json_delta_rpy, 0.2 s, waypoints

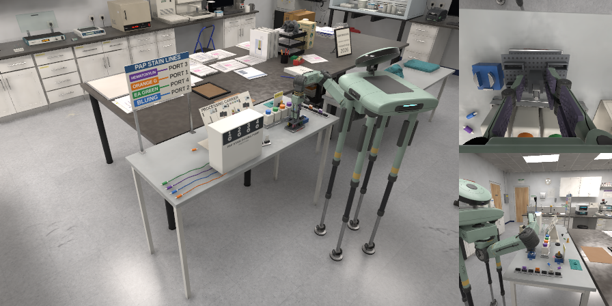R 315 388 1000, -1 1 -100, -51 86 1, 36. Base. Camera -1585 1237 2023, 82 -16 -55, -20 -98 -1

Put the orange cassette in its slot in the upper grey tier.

{"arm": {"position": {"x": -45.1, "y": -21.5, "z": 30.0}, "rotation": {"roll": -0.1, "pitch": 0.1, "yaw": 0.1}}, "base": {"forward": -0.6, "left": 0.0, "turn_left": 0.0}}
